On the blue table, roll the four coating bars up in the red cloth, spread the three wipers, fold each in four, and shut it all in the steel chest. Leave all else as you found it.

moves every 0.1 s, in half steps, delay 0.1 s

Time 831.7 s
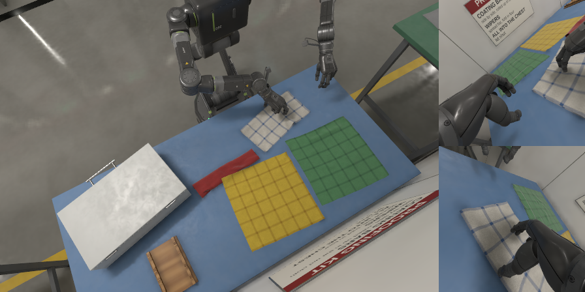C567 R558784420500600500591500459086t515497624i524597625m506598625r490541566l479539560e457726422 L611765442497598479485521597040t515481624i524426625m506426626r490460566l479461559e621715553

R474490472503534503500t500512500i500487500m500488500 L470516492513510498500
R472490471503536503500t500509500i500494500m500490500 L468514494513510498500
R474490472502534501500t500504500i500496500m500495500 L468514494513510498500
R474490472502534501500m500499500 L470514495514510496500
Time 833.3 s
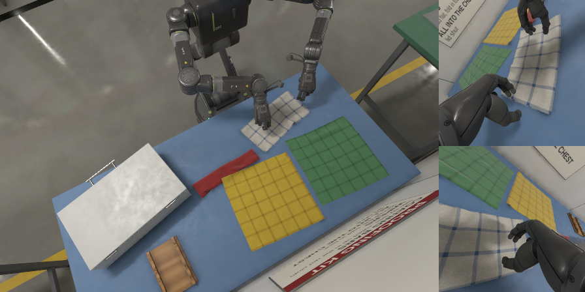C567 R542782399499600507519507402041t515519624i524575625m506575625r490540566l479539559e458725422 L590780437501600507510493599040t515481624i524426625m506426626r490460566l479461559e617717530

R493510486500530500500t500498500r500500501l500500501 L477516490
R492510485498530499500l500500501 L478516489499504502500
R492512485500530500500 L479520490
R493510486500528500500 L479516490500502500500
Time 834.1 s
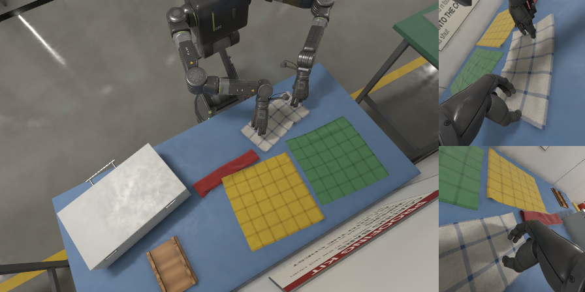C567 R540787394501600507487507401040t515520624i524574625m506574625r490540566l479539560e464728424 L584787433501600507513493599040t515481624i524426625m506426626r490460566l479461559e615721525

R497512500 L499512502
R497512500 L499512502
hold
hold
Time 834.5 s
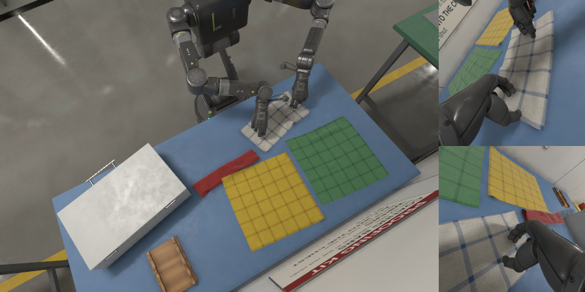C567 R540790394501600507487507401040t515520624i524574625m506574625r490540566l479539560e464729425 L584790433501600507513493599039t515481624i524426625m506426625r490460566l479461559e614722525

Lm500499500
Rm501500500
hold
R499500502 L497500503
R500500506500498500500 L495500512500498500500i500499501
R502500510500494500500 L490500521500494500500
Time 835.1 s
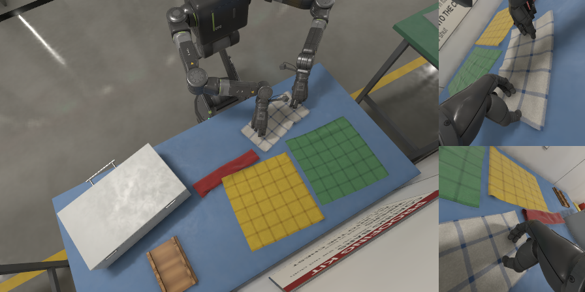C567 R540790394501600507487507401040t515520624i524574625m507574625r490540566l479539560e464729425 L583790433501600506513494599040t515481624i524426625m506426625r490460566l479461559e615722526

R502500513500490500500 L488500529500490500500e507494514
R501500514500488500500 L487502531501490498500
R502500513500488500500e494494498 L489502531501490498500
R504500514501488498500 L488502529503490500500
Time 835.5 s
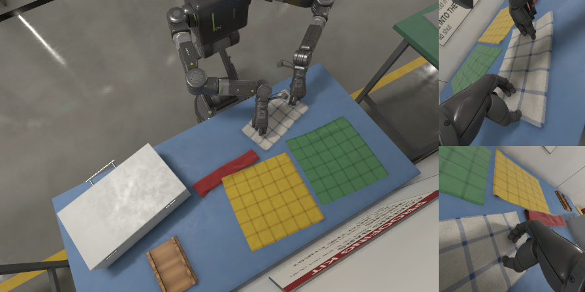C567 R541790396500600506494506400040t515520624i524575625m507574625r490540566l479539560e463729424 L581790439501600506506494600041t515481624i524425626m506425625r490460566l479461559e616721529

R505500512501490498500m499500500 L488502529503488500500
R505500512500488500500 L485502529503488500500
R506500511500488500500 L484502528501488498500i500501499
R505500510500488500500 L483502525500488500500i500502499
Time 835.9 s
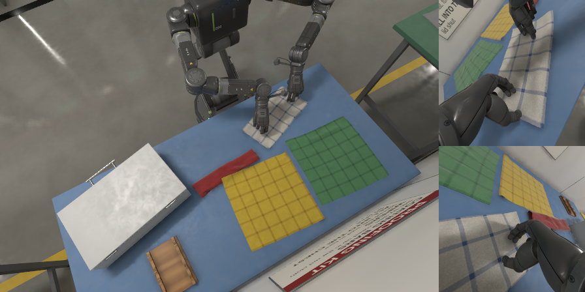C567 R543790399500600506503506400040t515520624i524575625m506574625r490540566l479539560e463728424 L579790444500600506498494600040t515481624i524425626m506425625r490460566l479461559e617721532

R505500510502488501500m500500501 L483502525502488501500
R505500510502486501500i500499501 L485500527503488500500
R505500510501486498500 L483500525501488498500
R505500510501488498500 L485500524500486500500
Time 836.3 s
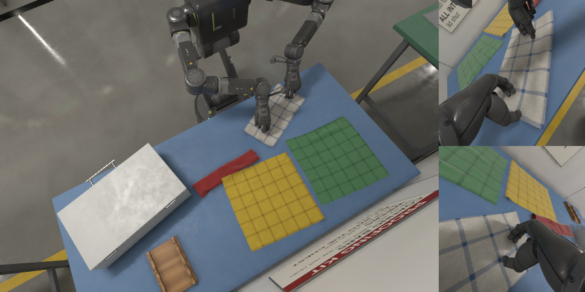C567 R544790400499600506511506401040t515520624i523574626m506574626r490540566l479539560e462728424 L576790449500600506489494599040t515481624i524426625m506426625r490460566l479461559e617723534

R508500509500486500500m501501500 L483500525502486501500
R512502510500484500500 L483500525503484500500
R515502510500484500500i501500499 L482500527501484498500i501500501m500500501
R515500510501484498500i501501499 L482500527500484500500
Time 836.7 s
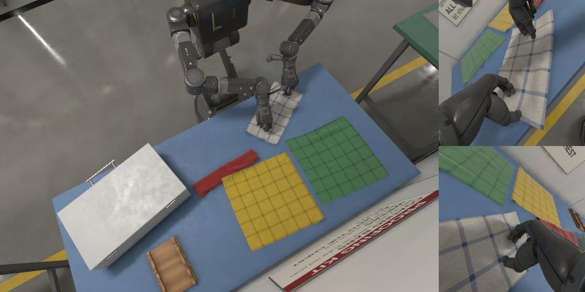C567 R546790402499600506521506403039t515520624i524573626m507575626r490540566l479539560e462728424 L573790454499600506479494597040t515481624i524426625m506426625r490460566l479461559e618724535

R513500509503484500500 L483502525500484500500e500500500
R513500509500484500500 L483502525502484501500
R509500508500488500500 L487502518503488500500
hold
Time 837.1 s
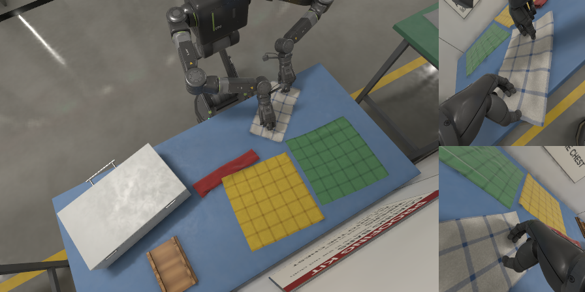C567 R549790403498600506531506405040t515520624i524574625m507574625r490540566l479539560e463728424 L571790458498600506469494595040t515481624i524426626m506426626r490460566l479461559e617724535

Rm500501500 L496502505i499501500
Ri499500500
Li499501499
hold
Lm500500499
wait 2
Ri500500501 Li500499500
Rm499500500 Lm500499501
R504500501500494500500 L492500506500494500500
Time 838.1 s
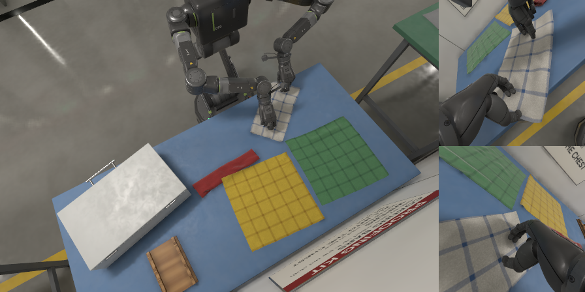C567 R549790404498600506532506406040t515520624i523574626m506575625r490540566l479539560e463728424 L570790458498600506468493595040t515481624i523426625m506426625r490460566l479461559e617724535

R516500503500484500500 L484500515500484500500i501500501
R523500507500478500500 L477500520500478500500
R525500508502476501500i501501500m501500500 L475500523502476501500
R523500504502476501500 L473502516502476501500
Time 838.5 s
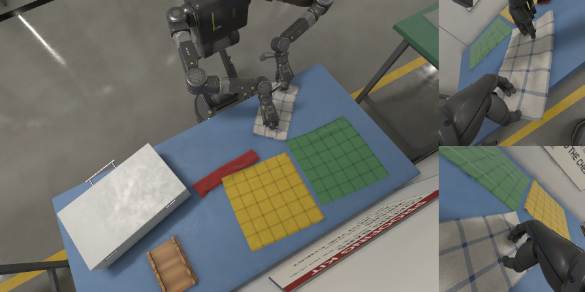C567 R553790404497600506542506410040t515520624i523574626m506575625r490540566l479539560e465729425 L568790461497600505458494590041t515481624i524425626m506425625r490460566l479461559e616726533

R523500498500476500500e511494502 L474502509501476498500m500501500
R523500498501476498500 L473502503501476498500
R523500498500476500500 L472502502502476501500i499500500
R523500498500476500500i501502500 L472502502502478501500
